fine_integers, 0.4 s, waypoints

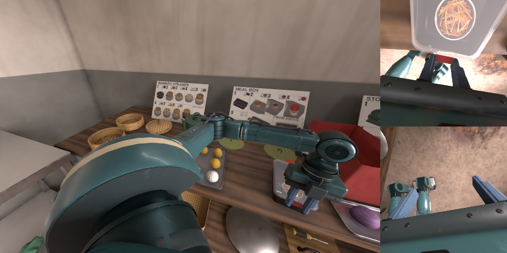R 356 -385 175, 0 0 -100, 0 -100 0, 110. L 450 139 62, -10 -7 -99, 58 -81 0, 31. Base. Head 65 30. Camera 67 82 457, 36 79 -50, 91 -42 0
35558,-38534,17470,-31413,-10,2,11000,44969,13919,6223,29516,9474,-1787,3083,0,0,0,11359,5240

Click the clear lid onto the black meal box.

35554,-38533,17477,-31413,-10,0,11000,45541,14263,6109,29478,9457,-1825,2203,-18,11,2,11356,5241
